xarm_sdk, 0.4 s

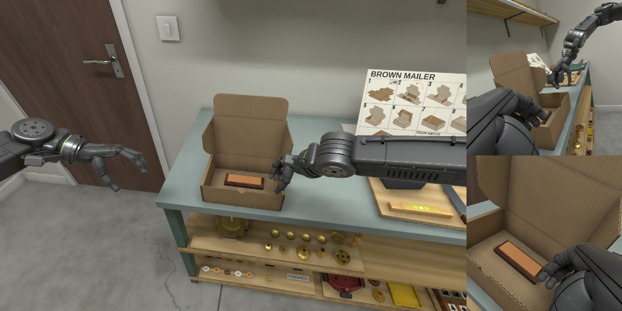R 519 -51 120, -16 34 -93, 98 18 -10, 37, tips 13 15 104, 18 65 105, 4 64 105, -11 64 102, -23 65 92. L 443 302 171, -26 -56 -79, -58 74 -33, 61, tips 12 -3 105, 18 -76 105, 3 -76 105, -10 -77 102, -23 -78 91. Base. Head 7 42. Camera 137 12 553, 74 10 -67, 13 -99 0
right.set_servo_cartesian([519.0, -51.4, 119.6, -173.9, -21.1, 98.4])
right.set_gripper_position(391)
right.move_thumb(13.0, 15.3, 104.0)
right.move_index(18.0, 65.4, 105.3)
right.move_middle(3.9, 64.4, 105.4)
right.move_ring(-10.7, 64.3, 102.2)
right.move_little(-23.5, 65.5, 92.1)
left.set_servo_cartesian([442.8, 301.8, 171.4, -157.1, -31.1, -154.2])
left.set_gripper_position(641)
left.move_thumb(12.3, -2.6, 104.5)
left.move_index(17.6, -76.1, 105.4)
left.move_middle(3.5, -75.8, 105.1)
left.move_ring(-10.5, -76.5, 101.8)
left.move_little(-23.3, -77.5, 90.8)
base.move(0.0, 0.0, 0.0)
head.move(7.4, 42.0)

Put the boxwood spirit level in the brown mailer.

right.set_servo_cartesian([532.5, -163.0, 134.1, -174.0, -19.0, 96.0])
right.set_gripper_position(402)
right.move_thumb(13.0, 14.6, 104.0)
right.move_index(18.1, 64.4, 104.8)
right.move_middle(3.7, 64.8, 105.4)
right.move_ring(-10.7, 64.8, 102.2)
right.move_little(-23.0, 66.5, 92.1)
left.set_servo_cartesian([442.8, 301.6, 171.6, -157.2, -31.1, -154.2])
left.set_gripper_position(645)
left.move_thumb(12.4, -2.3, 104.5)
left.move_index(17.6, -76.3, 105.4)
left.move_middle(3.5, -76.0, 105.1)
left.move_ring(-10.5, -76.7, 101.8)
left.move_little(-23.3, -77.6, 90.9)
